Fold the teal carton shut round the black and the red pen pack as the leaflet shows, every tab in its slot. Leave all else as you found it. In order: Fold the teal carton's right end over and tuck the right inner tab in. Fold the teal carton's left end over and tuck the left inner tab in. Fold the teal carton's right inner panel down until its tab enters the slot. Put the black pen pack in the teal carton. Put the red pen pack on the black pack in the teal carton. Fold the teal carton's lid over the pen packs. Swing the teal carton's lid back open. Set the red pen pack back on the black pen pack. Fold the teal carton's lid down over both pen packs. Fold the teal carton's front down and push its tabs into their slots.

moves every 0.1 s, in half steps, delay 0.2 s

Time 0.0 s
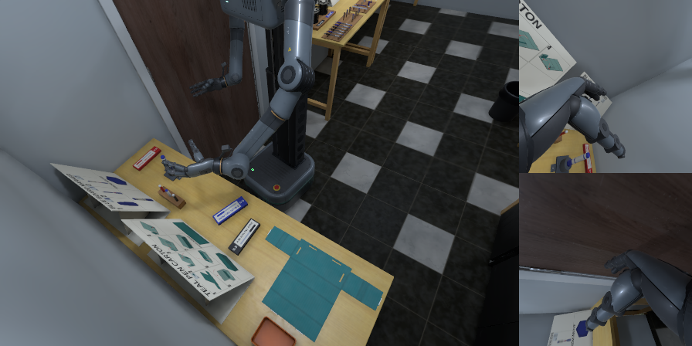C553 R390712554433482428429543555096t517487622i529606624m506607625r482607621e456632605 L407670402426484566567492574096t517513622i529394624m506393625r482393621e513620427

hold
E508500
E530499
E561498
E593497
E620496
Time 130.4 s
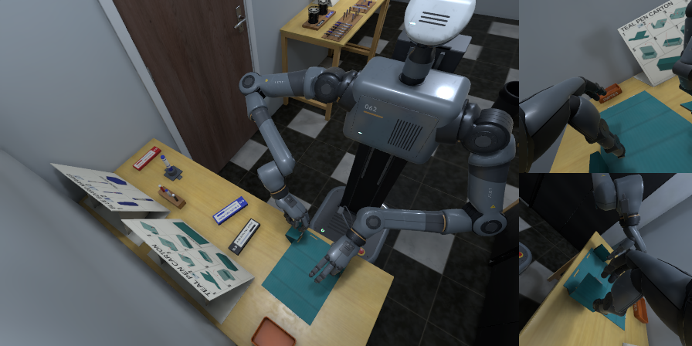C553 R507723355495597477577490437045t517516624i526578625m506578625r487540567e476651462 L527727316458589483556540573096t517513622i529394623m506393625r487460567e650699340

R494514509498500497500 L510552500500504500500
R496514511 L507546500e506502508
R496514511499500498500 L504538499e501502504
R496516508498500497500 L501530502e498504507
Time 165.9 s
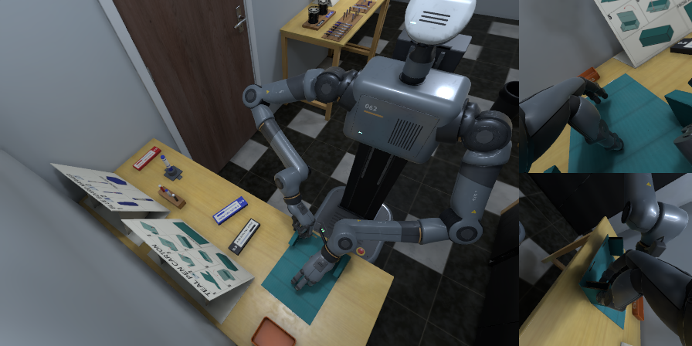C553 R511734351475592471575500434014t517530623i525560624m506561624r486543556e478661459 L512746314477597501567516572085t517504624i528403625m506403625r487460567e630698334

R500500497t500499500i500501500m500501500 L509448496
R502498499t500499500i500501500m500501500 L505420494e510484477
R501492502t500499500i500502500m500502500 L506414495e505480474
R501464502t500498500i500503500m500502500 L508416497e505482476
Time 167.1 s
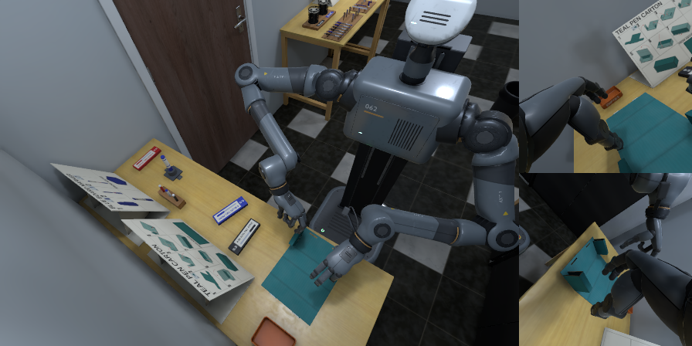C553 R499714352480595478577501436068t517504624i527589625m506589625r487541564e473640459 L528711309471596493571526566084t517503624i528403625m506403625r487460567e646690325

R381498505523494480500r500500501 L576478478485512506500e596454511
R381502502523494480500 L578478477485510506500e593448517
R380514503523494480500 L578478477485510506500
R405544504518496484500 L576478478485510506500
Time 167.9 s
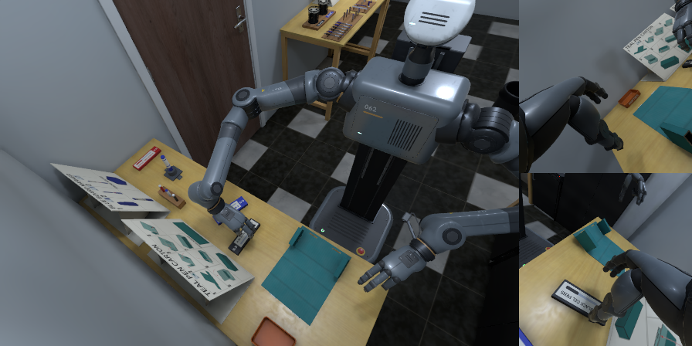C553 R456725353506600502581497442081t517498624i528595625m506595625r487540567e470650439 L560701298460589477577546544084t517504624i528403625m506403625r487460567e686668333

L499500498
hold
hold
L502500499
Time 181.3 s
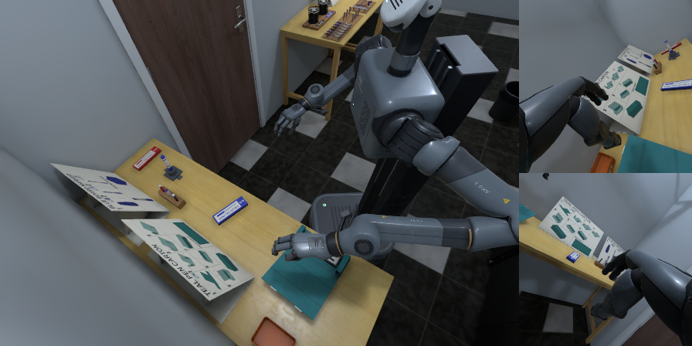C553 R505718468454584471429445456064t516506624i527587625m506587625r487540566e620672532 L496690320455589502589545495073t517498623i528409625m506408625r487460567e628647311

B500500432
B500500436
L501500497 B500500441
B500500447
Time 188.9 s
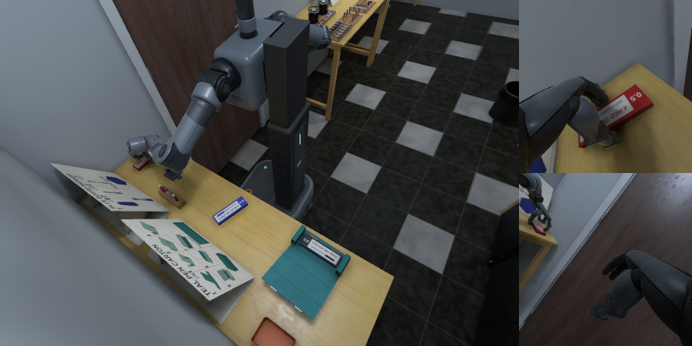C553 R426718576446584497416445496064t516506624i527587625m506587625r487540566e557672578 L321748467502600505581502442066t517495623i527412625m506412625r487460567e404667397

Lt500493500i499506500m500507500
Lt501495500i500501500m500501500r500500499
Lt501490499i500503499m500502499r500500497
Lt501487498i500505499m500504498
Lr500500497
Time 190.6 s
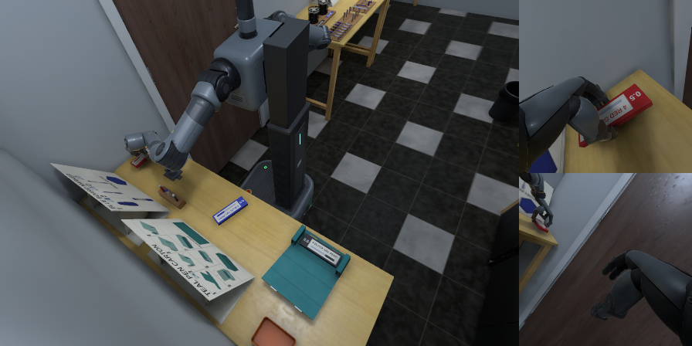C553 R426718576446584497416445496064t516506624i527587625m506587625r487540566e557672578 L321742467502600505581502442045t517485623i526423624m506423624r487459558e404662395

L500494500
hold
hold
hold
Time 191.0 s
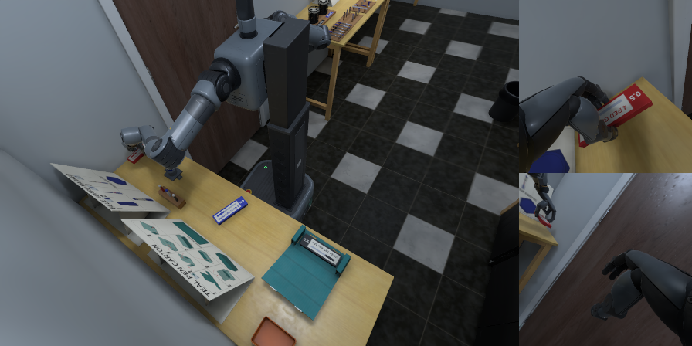C553 R426718576446584497416445496064t516506624i527587625m506587625r487540566e557672578 L322733467502600505581502442045t517485623i526423624m506423624r487458557e403656393

hold
L502498499
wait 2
L500500500
hold
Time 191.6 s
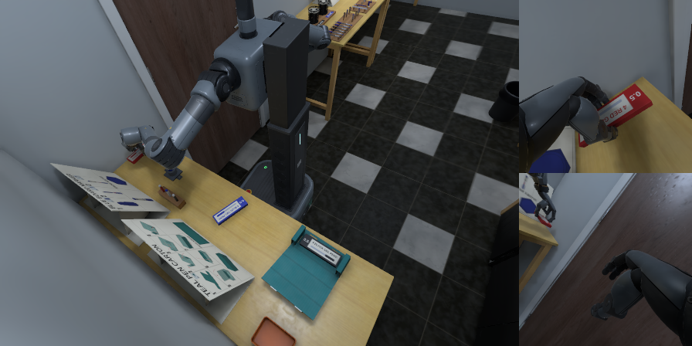C553 R426718576446584497416445496064t516506624i527587625m506587625r487540566e557672578 L322733467502600505581502442045t517485623i526423624m506423624r487458557e403656393

L503494505
L523464524502500503500
L545432543504500509500
L557422554506500513500
L561426561508502512500
L565440567508502512500
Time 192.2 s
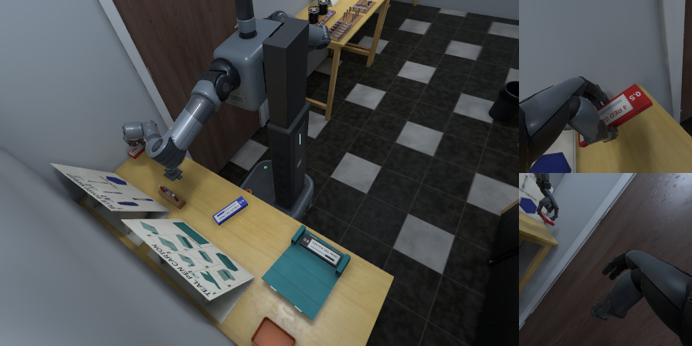C553 R425718576446584497416446496064t516506624i527587625m506587625r487540567e557672578 L326726472498600507581505442045t517485623i526423624m506423624r487458557e406654391

L569458572509502513500
L572474577510502515500
L576486580510504515500t500487499r500499499
L580490582510504515500
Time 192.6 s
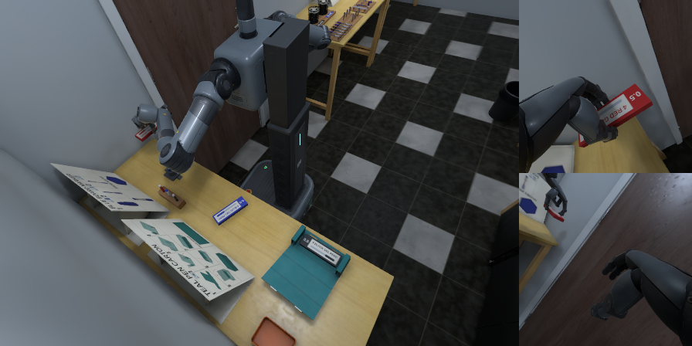C553 R426718576446584497416445496064t516506624i527587625m506587625r487540566e557672578 L338713485490599512580515442045t517485623i526423624m506423624r487458557e412660389

L579492580510502515500e521576539
L577492581511502517500e522574545
L577494581511504517500
L577494581510504515500
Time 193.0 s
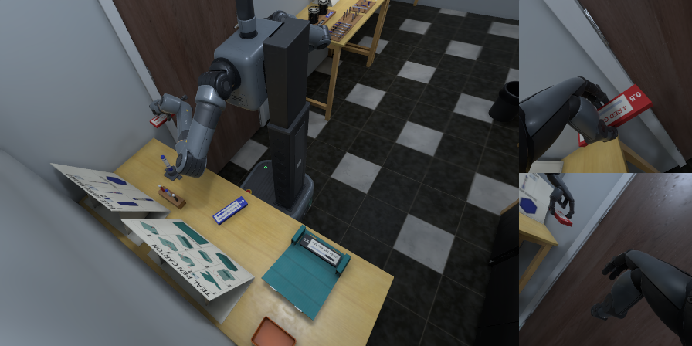C553 R426718576446584497416445496064t516506624i527587625m506587625r487540566e557671578 L357709505477595520576531442045t516485624i526423624m506423624r486457556e417677396

L574494576509502513500
L544496545505502508500
L514500515502502503500
hold
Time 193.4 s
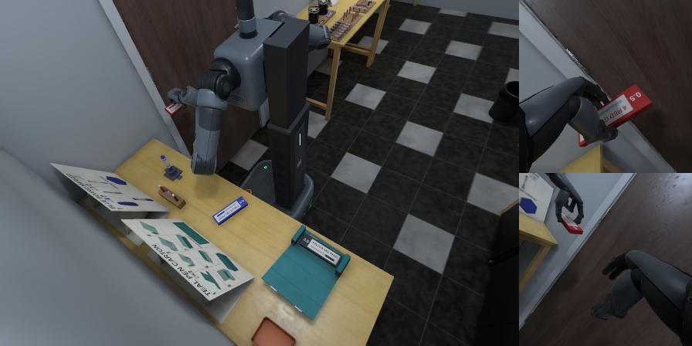C553 R426718576446584497416446496064t516506624i527587625m506587625r487540566e557671578 L373708523466590527570544444045t516485624i526423624m506423624r486457556e423693409

hold
hold
hold
B498500500
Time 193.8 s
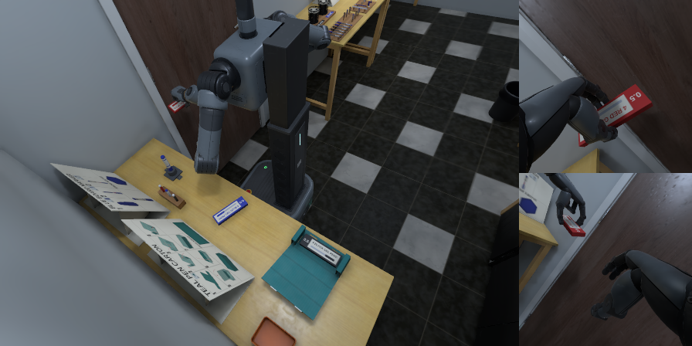C553 R425718576446584497416445496064t516506624i527587625m506587625r487540566e557672577 L375708525465589528569545443045t516485624i526423624m506423624r486457556e424694410

B492500500
B484500500
L503496498 B476500500
Lt502486498 B468500500
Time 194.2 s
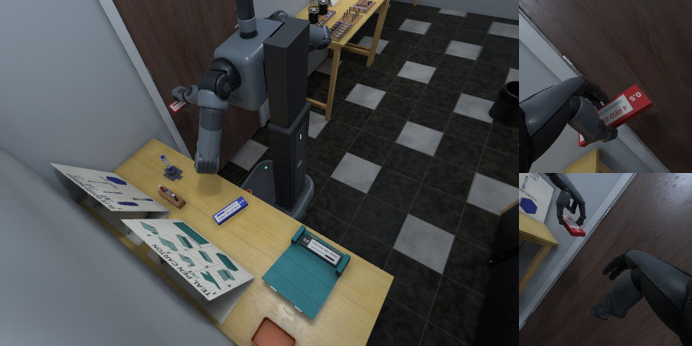C553 R426718575446584497416446496064t516506624i527587625m506587625r487540566e558672577 L376708524465589528569545443045t516485624i526423624m506423624r486457556e425694410

B460500500
B454500500
B448500500
B442500500
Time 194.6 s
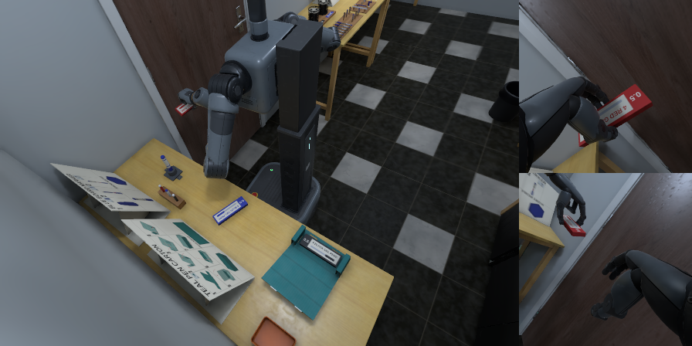C553 R438718568446584497416446496064t516506624i527587625m506587625r487540566e570672570 L388708517465589528569545443045t516485624i526423624m506423624r486457556e436694403

B438500500
B435500500
B433500500
B431500500
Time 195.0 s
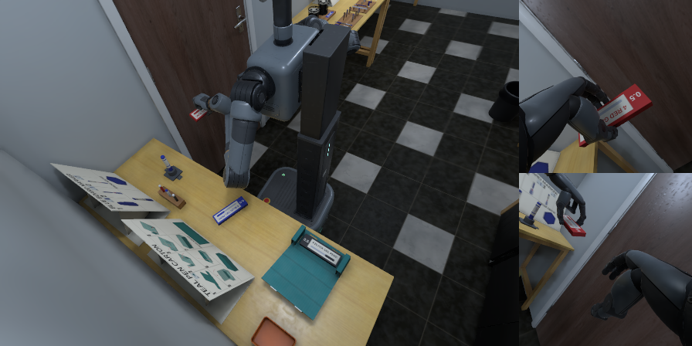C553 R457718557446584497416446496064t516506624i527587625m506587625r487540566e591672557 L406708506465589528569545443045t516485624i526423624m506423624r486457556e458694390

B431500500
B432500500
B433500500
B436500500
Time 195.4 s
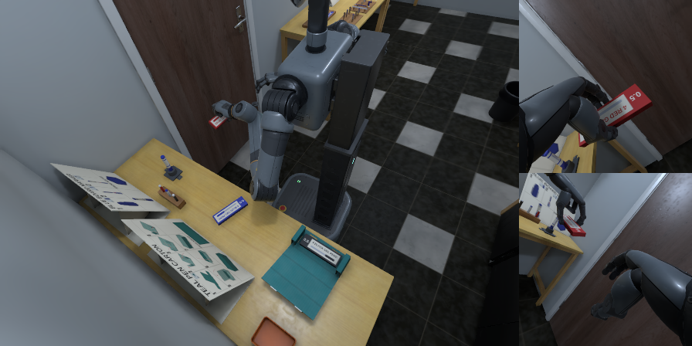C553 R482718541446584497416445496064t516506624i527587625m506587625r487540566e617672541 L432708490465589529569545443045t516485624i526423624m506423624r486457556e484694374

B440500500
B445500500
B450500500
B457500500
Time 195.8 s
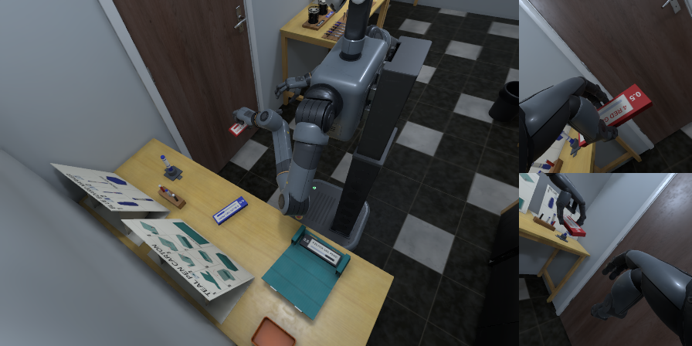C553 R507717526445584497416445496064t516506624i527587625m506587625r487540566e641672526 L457708475465589529569545443045t516485624i526423624m506423624r486457556e508694359

B463500499
B471500499
B479500500
B488500500
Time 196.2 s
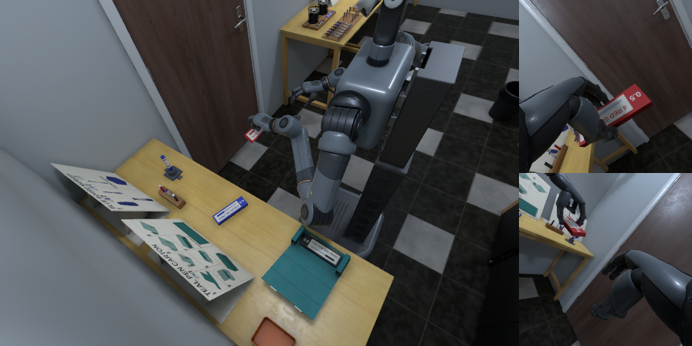C553 R527717514445584497416445496064t516506624i527587625m506587625r487540566e658672516 L477708463465589529569545443045t516485624i526423624m506423624r486457556e525694349

B495500501
B499500504
B501500511
B501500519
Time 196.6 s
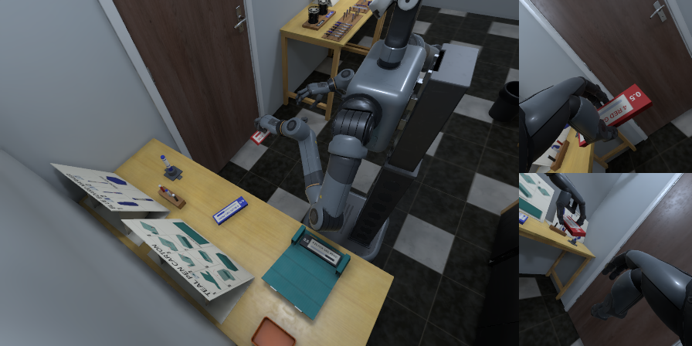C553 R532717511445584497416445496064t516506624i527587625m506587625r487540566e663672512 L482707460465589529569545443045t516485624i526423624m506423624r486457556e530694345

B500500526
B500500532
R499500498 B500500539
L499500498 B500500546
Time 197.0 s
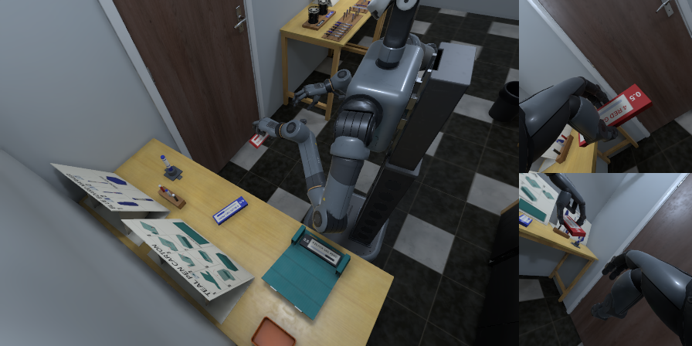C553 R529718509446584495417445492064t516506624i527587625m506587625r487540566e659672516 L480708456464589527571545446045t516485624i526423624m506423624r486457556e534694343

B500500551
B500500556
B500500561
L502500499500498500500 B500500566
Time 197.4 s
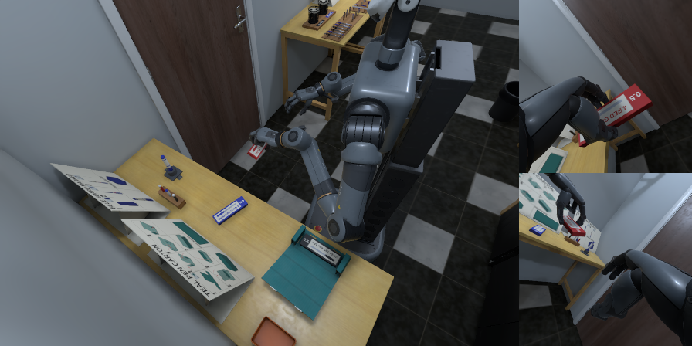C553 R517718498447584487419445480064t516506624i527587625m506587625r487540566e646672524 L477708439460589522578545457045t516485624i526423624m506423624r486457556e546694335

B500500570
B500500574
R500500498 B500500578
L500498498 B500500580
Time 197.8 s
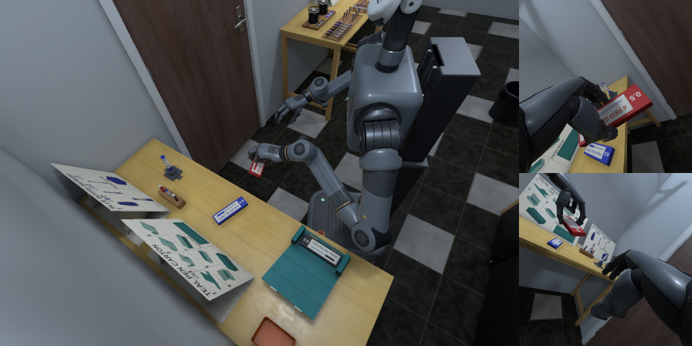C553 R504718482451584477424445465064t516506624i527587625m506587625r487540566e625672533 L477708416457589513585545474045t516485624i526423624m506423624r486457556e565694328

B500500582
B500500583
B500500584
B500500583
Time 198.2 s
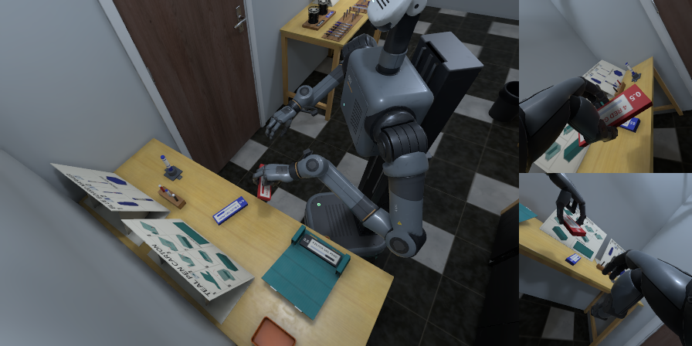C553 R493718459458584466435446447064t516506624i527587625m506587625r487540566e598672538 L482708388455589502589545495045t516485624i526423624m506423624r486457556e589694324

B500500583
B500500582
L500500500 B500500580
B500500578
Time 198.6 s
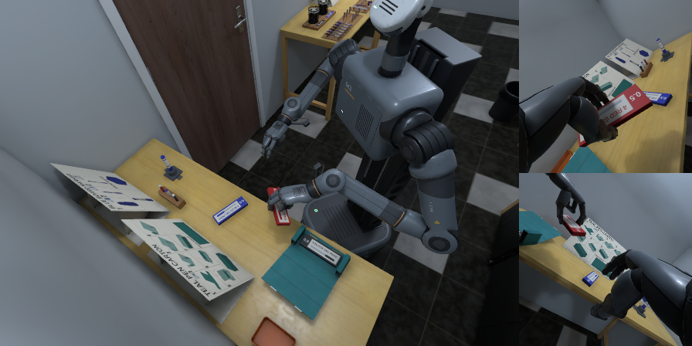C553 R488718433468584456450445433064t516506624i527587625m506587625r487540566e569672536 L495708362456589491587545518045t516485624i526423624m506423624r486457556e614694327

B500500574
B500500570
B500500566
B500500562
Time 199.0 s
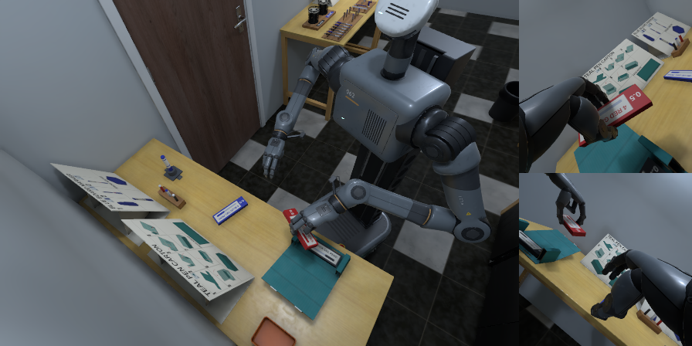C553 R489718408479584450468446423064t516506624i527587625m506587625r487540566e544672527 L513708340459589481581545538045t516485624i526423624m506423624r486457556e637694335

B500500556
B500500549
L499500501 B500500544
R499498501 B500500538
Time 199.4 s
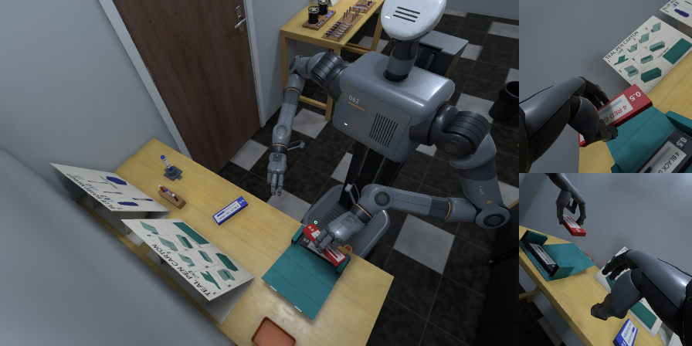C553 R494718388489584447483446418064t516506624i527587625m506587625r487540566e525672516 L531708327464589473572545553045t516485624i526423624m506423624r486457556e653694345

B500500532
B500500525
R501500502 B500500518
R500500503 L498498501500502500500 B500500510
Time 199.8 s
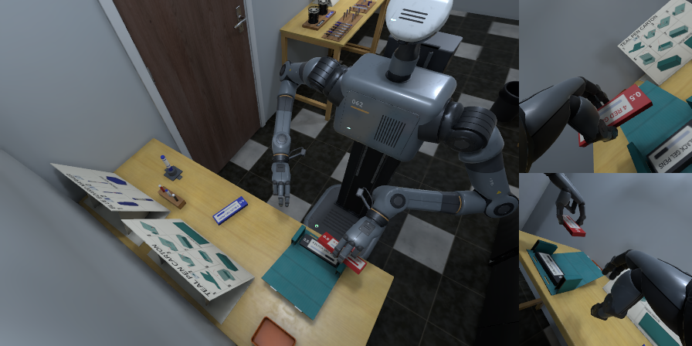C553 R498717378495584446492445417064t516506624i527587625m506587625r487540566e515671507 L542708321467589469566545560045t516485624i526423624m506423624r486457556e662695353

hold
hold
L495502504502500499500 B500500500
L479522522511498494500
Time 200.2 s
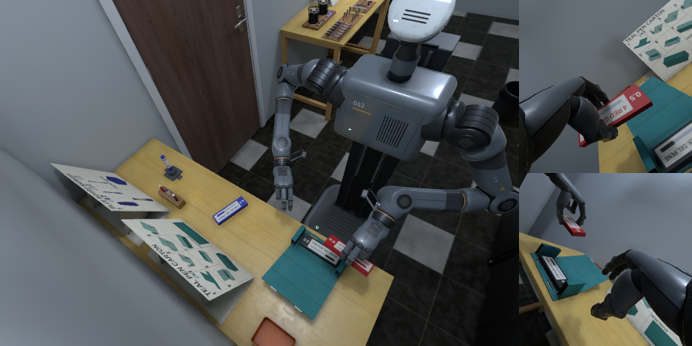C553 R501717374498584446496445416064t516506624i527587625m506587625r487540566e512671505 L546708319468589468563545563045t516485624i526423624m506423624r486457556e665694356

L463542543520494486500
L453548553523492484500
L451548555523494484500
L453550553525494483500
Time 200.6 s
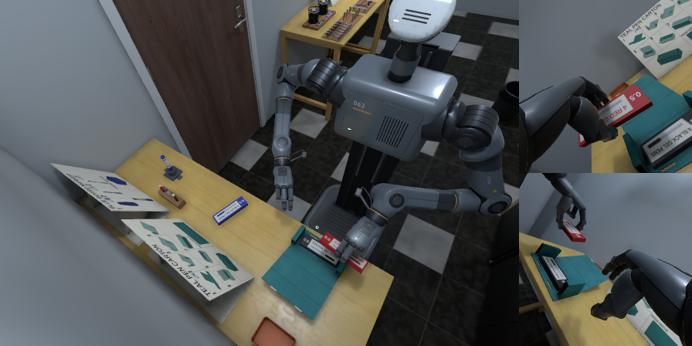C553 R501717374498584446496445416064t516506624i527587625m506587625r487540566e512671505 L544711322471592473564539566045t516485624i526423624m506423624r486457556e658699356

L456546548523494484500e429524511
L473528530514496492500
L490508510506500498500
hold
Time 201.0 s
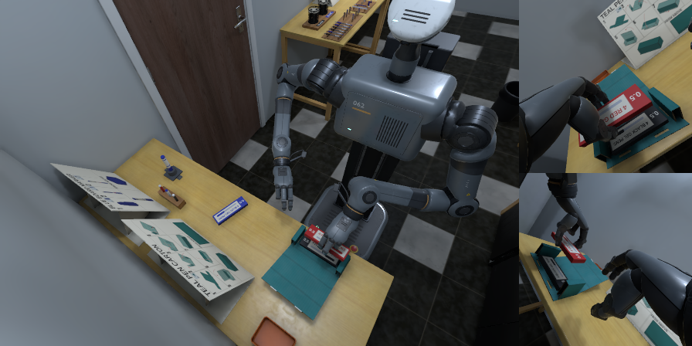C553 R501717374498584446496445416064t516506624i527587625m506587625r487540566e512671505 L533724336486599490563516576045t516485624i526423624m506423624r486457556e641706359

hold
hold
hold
L491528489508500494500
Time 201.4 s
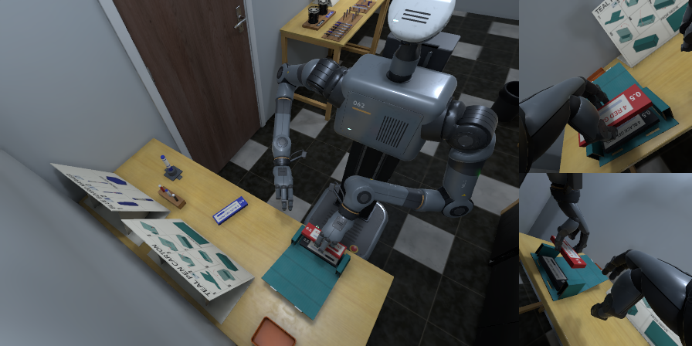C553 R501717374498584446496445416064t516506624i527587625m506587625r487540566e512671505 L531725337487599493564514576045t516485624i526423624m506423624r486457556e639706359

L484556480514502489500
L487558484511502491500
L495550494506500495500
L500540500503500497500
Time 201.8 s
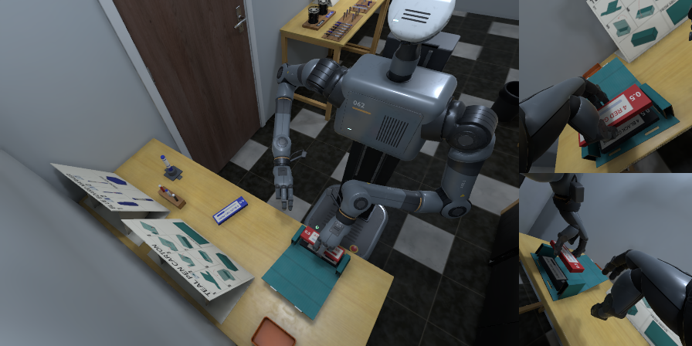C553 R501717374498584445496445416064t516506624i527587625m506587625r487540566e512671505 L530731335492600498564507576045t516485624i526423624m506423624r486457556e637706359

L501534502502500499500
L500528500
L500522500
L500510500
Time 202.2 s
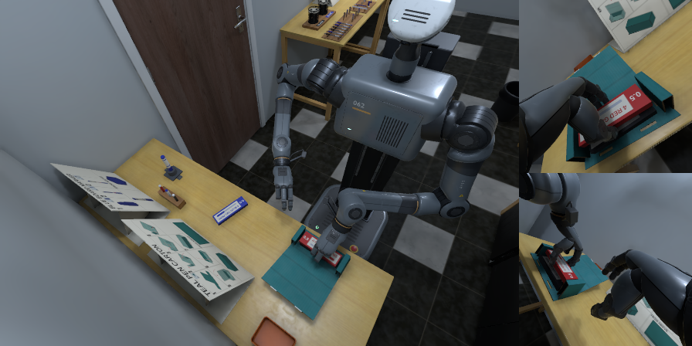C553 R501717374498584446496445416064t516506624i527587625m506587625r487540566e512671505 L529740335494600502565502576045t516485624i526423624m506423624r486457556e637707359

hold
hold
R497498471505506496500 Lt501493499i500503500m500503499
R492496445509512492500e337428431 Lt499500500i500501500m500501500
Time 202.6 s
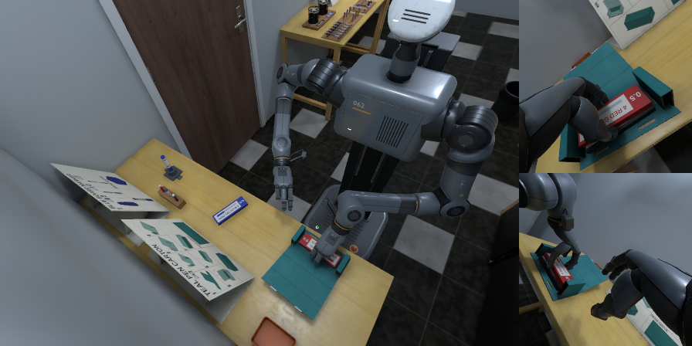C553 R501718374498584446496445416064t516506624i527587625m506587625r487540566e512671505 L529743335494600502565502576045t516484624i526423624m506423624r486457556e637707360

R479498439513516494500e354434412 Lt500501500i500499500m500499500
R476500435518520493500e401472413 L499500498t500501500i500498500m500498500
R478498428519520492500e433508410 L503496500t500501500i500497500m500497500
R483498421518520491500e448524403 L503476500498500501500t500502500i500497500m500497500e500498490
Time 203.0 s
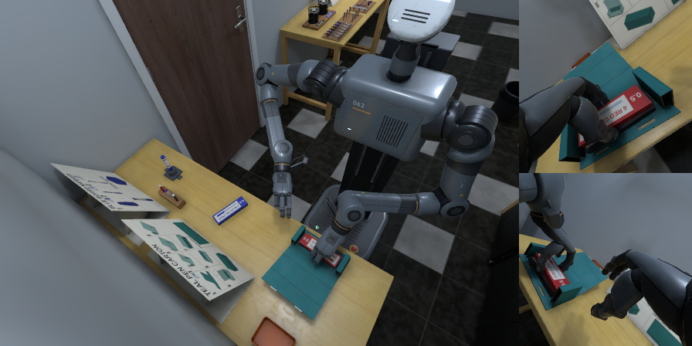C553 R499717365497587451488451414064t516506624i527587625m506587625r487540567e487661492 L529743334495600502565502576048t516487624i526423625m506422625r486457556e637707360

R487500413520524489500 L501444502497500503500t500508500i501492500m500492500r500501504
R498500412521524491500 L518436509497506503500t501507500r500503506
R519498412518524491500 L548450521497514503500t501504500r500502507
R542498418517522492500 L578480532500524500500r500501506
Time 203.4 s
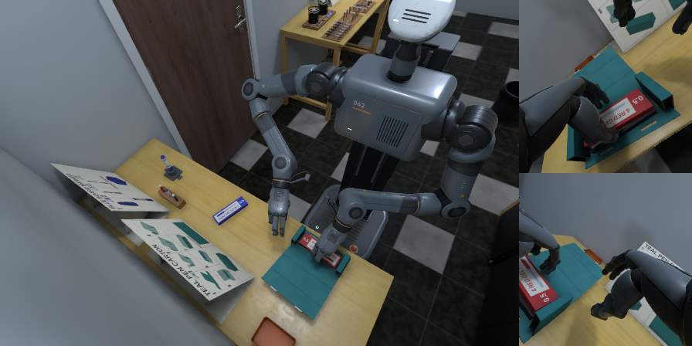C553 R494718348497593465470466411064t516506624i527587625m506587625r487540567e475665471 L529737335493600500565504576056t516490624i527417625m506417625r486457557e637706358

R559496427513520494500e515552382 L595512541503530500500r500500504e618458503
R564498430511522494500e527544383 L605530547504534499500r500500503
R563500431511522494500 L605534547506536498500
R561500433511520494500 L603534548507534497500
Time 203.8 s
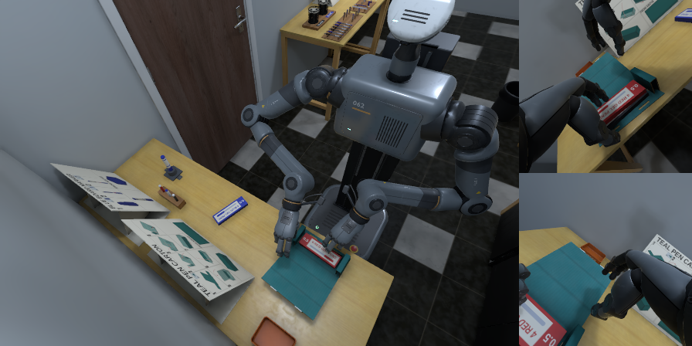C553 R502718331499597478453480414064t516506624i527587625m506587625r487540567e475677445 L544732341492600501576505565064t517494624i527413625m506413625r487460565e655701359

R563502434511520494500 L603534548506534495500
R548500451509514495500 L576524537503526497500
R521498478503506497500 L534510516
R500500497 L505502503502502499500
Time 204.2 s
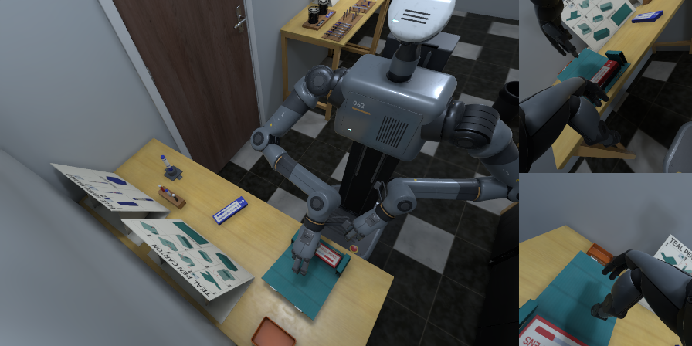C553 R514719318500599485441488420064t516506624i527587625m506587625r487540567e485684421 L564739351495600506589501545064t517494624i527413625m506413625r487460567e681682360

hold
hold
hold
hold
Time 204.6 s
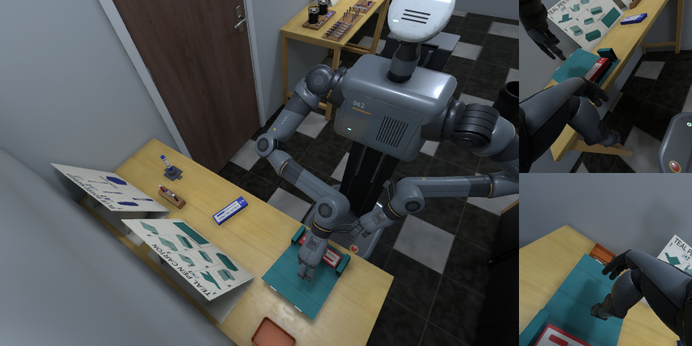C553 R518719313501599488437492423064t516506624i527587625m506587625r487540567e488685417 L572741354497600508593500538064t517494624i527413625m506413625r487460567e684677359

R500500497 L502502499
hold
hold
R502498499
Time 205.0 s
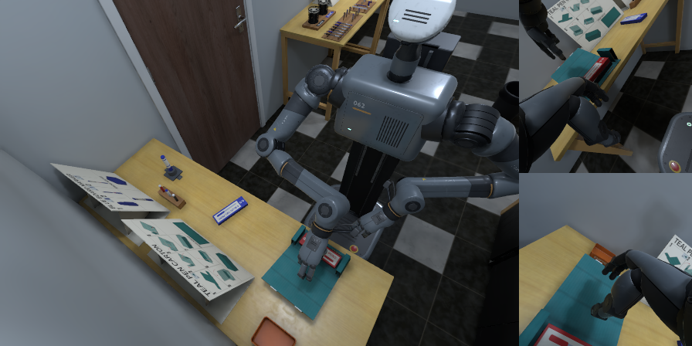C553 R519719313501599488437491423064t516506624i527587625m506587625r487540567e488685417 L572741354497600508593500538064t517494624i527413625m506413625r487460567e684677359

hold
Rt501500500i500501500
Rt520506501i501510499m500505501r500500502
Rt545532494i503527493m500523500r500501518
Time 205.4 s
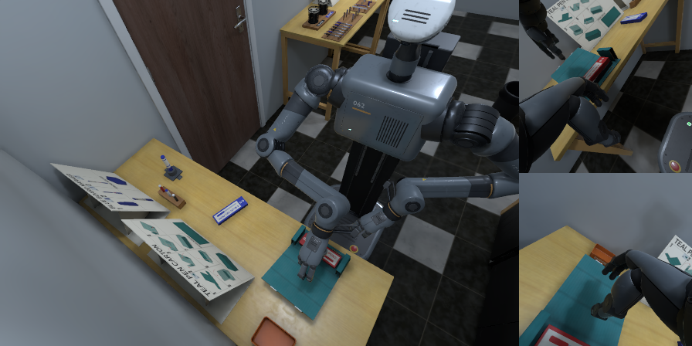C553 R519719313501599488437491423064t516506624i527587625m506587625r487540567e488685416 L572741354497600508593500538064t517494624i527413625m506413625r487460567e684677359

Rt553557477i504540484m500545492r498530548
Rt532572460i505541476m500551481r494581542
Rt494567457i503524483m500538478r491598508
Rt483541473i501510491r494567484
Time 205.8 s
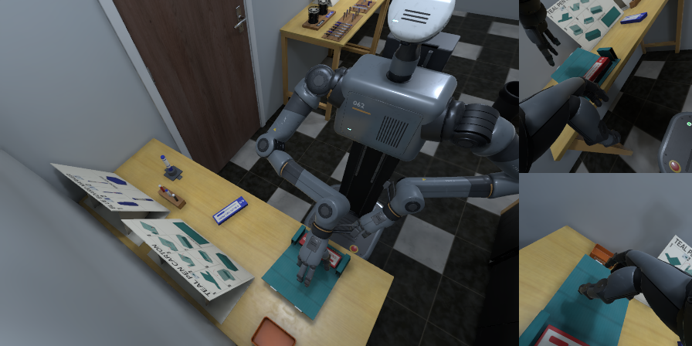C553 R519719313501599488437491423062t563535617i530615618m506613625r487543592e488685416 L572741354497600508593500538064t517494624i527413625m506413625r487460567e684677359

Rt490514491i500503497m500506494r498523486
Rt496503499i499493505m500497503r500504496
Rt501499501i497470512m500477514r501490506
Rt502497502i495452507m500454514r503467512
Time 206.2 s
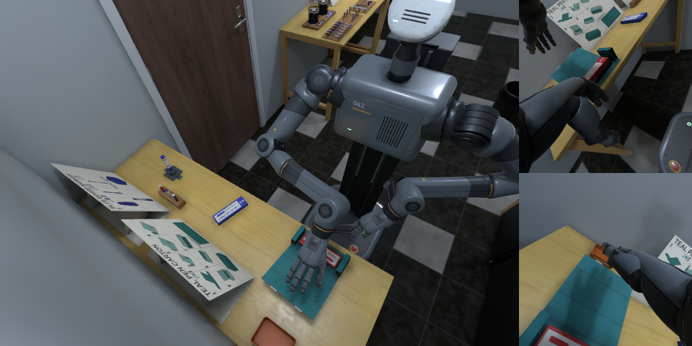C553 R519719313501599488437491423029t563600576i533639601m506651603r479638603e488685416 L572741354497600508593500538064t517494624i527413625m506413625r487460567e684677359

Rt504496503i496456497m500445502r505450505
Ri498476494m500463495r504459497
Rr502476491
Rt500499501i500497498m500494497
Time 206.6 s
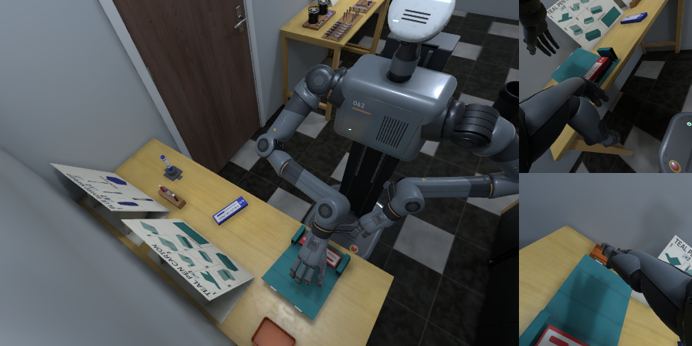C553 R519719313501599488437491423000t565597578i528591609m506603618r482603614e488685416 L572741354497600508593500538064t517494624i527413625m506413625r487460567e684677359

Ri500498498r500496498
Li500499500
Lt518491501i501489499m500495501r500500502
Lt546466493i502477495m500477500r500499519
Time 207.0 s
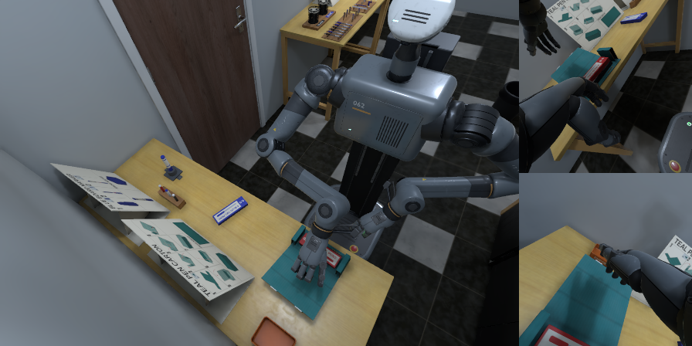C553 R519719313501599488437491423000t567595579i527582605m506585611r484579605e488685416 L572741354497600508593500538064t517494624i527413625m506413625r487460567e684677359

Lt554443476i504460484m500455492r498470548
Lt532429459i504462479m500449481r493418541
Lt497436459m500462479r491402507
Li501489491m500481485r493430480
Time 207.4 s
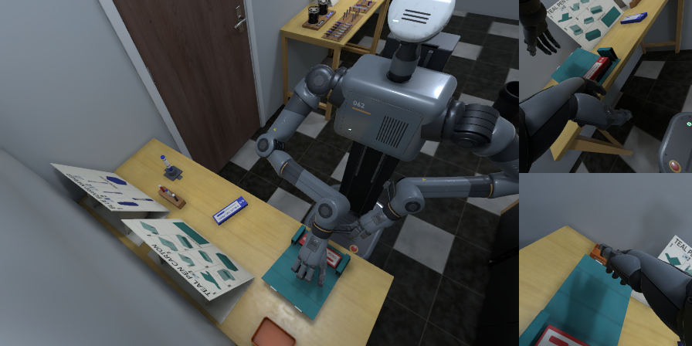C553 R519719313501599488437491423000t567595580i527581604m506585611r484579606e488685416 L572741354497600508593500538060t564463617i530387619m506387625r487456593e684677359

Lt487484490i501492492m500492492r497473481
Lt492494497r499493492
R495502494 L496502501500498500500t494496498
R477512475e497490487 L471514503500490500500
